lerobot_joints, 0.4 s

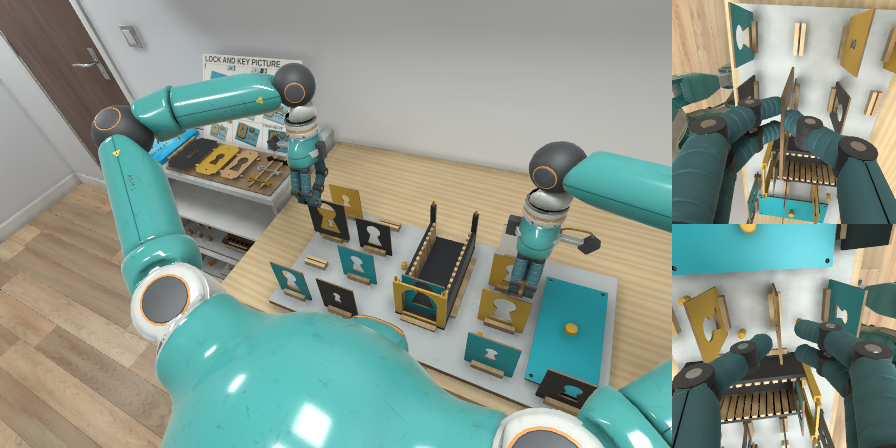R joints 112 70 -85 115 110 -84 -113, 405 -171 188, -11 0 -99, -99 -1 11, 18, tips 0 -18 146, 12 17 147, -12 17 147. L joints 124 82 -89 113 -61 93 56, 400 244 271, -11 -1 -99, 99 0 -11, 0, tips 0 6 145, 12 -7 146, -12 -7 147. Torso joints 449. Base. Camera -70 -161 798, 56 43 -71, 47 -87 -16
{"right_j1.pos": 112.3, "right_j2.pos": 69.7, "right_j3.pos": -84.9, "right_j4.pos": 115.3, "right_j5.pos": 110.1, "right_j6.pos": -84.3, "right_j7.pos": -113.1, "right_grip.pos": 14, "right_thumb_x.pos": 0.0, "right_thumb_y.pos": -18.3, "right_thumb_z.pos": 145.6, "right_index_x.pos": 11.5, "right_index_y.pos": 16.6, "right_index_z.pos": 146.6, "right_middle_x.pos": -11.5, "right_middle_y.pos": 16.6, "right_middle_z.pos": 146.6, "left_j1.pos": 124.0, "left_j2.pos": 82.2, "left_j3.pos": -89.0, "left_j4.pos": 112.6, "left_j5.pos": -60.9, "left_j6.pos": 92.9, "left_j7.pos": 55.5, "left_grip.pos": 0, "left_thumb_x.pos": 0.0, "left_thumb_y.pos": 6.5, "left_thumb_z.pos": 144.7, "left_index_x.pos": 11.5, "left_index_y.pos": -7.5, "left_index_z.pos": 145.9, "left_middle_x.pos": -11.5, "left_middle_y.pos": -6.8, "left_middle_z.pos": 146.9, "t1.pos": 449.5, "forward.pos": 0.0, "left.pos": 0.0, "turn_left.pos": 0.0}

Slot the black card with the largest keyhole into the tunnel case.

{"right_j1.pos": 112.6, "right_j2.pos": 69.9, "right_j3.pos": -84.7, "right_j4.pos": 115.4, "right_j5.pos": 110.2, "right_j6.pos": -84.5, "right_j7.pos": -113.0, "right_grip.pos": 15, "right_thumb_x.pos": 0.0, "right_thumb_y.pos": -18.2, "right_thumb_z.pos": 145.6, "right_index_x.pos": 11.5, "right_index_y.pos": 16.9, "right_index_z.pos": 147.0, "right_middle_x.pos": -11.5, "right_middle_y.pos": 16.9, "right_middle_z.pos": 147.0, "left_j1.pos": 129.3, "left_j2.pos": 67.7, "left_j3.pos": -89.4, "left_j4.pos": 110.8, "left_j5.pos": -57.0, "left_j6.pos": 88.5, "left_j7.pos": 67.8, "left_grip.pos": 0, "left_thumb_x.pos": 0.0, "left_thumb_y.pos": -19.6, "left_thumb_z.pos": 128.7, "left_index_x.pos": 11.5, "left_index_y.pos": 13.1, "left_index_z.pos": 135.6, "left_middle_x.pos": -11.5, "left_middle_y.pos": 16.7, "left_middle_z.pos": 134.2, "t1.pos": 448.2, "forward.pos": -0.1, "left.pos": -0.1, "turn_left.pos": 0.0}
